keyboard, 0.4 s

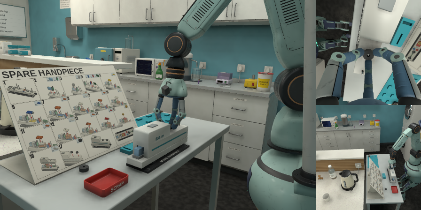R 50 234 782, -5 100 -7, -66 2 75, 22, tips 0 -19 147, 17 11 147, -16 9 146. Base. Camera 327, 1 22 98, 100 -4 0

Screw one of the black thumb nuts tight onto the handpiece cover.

> a1 f1 q2 x18 thumb 0 9 -5 index -11 -8 -7 middle 11 -6 -6
